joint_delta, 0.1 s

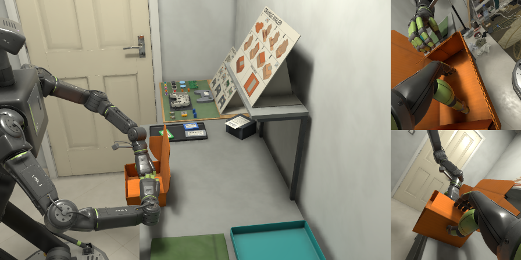R joints 34 35 -47 63 -45 70 79, 462 -119 842, 0 68 -73, 5 73 68, 56, tips 15 11 124, 21 82 125, 4 82 125, -12 83 121, -27 84 109. L joints 50 26 -77 80 77 -45 -36, 455 6 774, 1 -3 -100, -18 98 -3, 96, tips 16 12 123, 21 -101 126, 5 -101 123, -12 -105 122, -28 -103 103. Torso joints 461. Base. Camera 476 -1337 1850, 13 85 -52, 99 -16 -1

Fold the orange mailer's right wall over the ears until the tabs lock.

R527510464531446463540486t500513499i500493500m500497500r500499500l500500500 L491493494475503501486500t500497501i500498499m499498502r500500500l500501500 B500500500
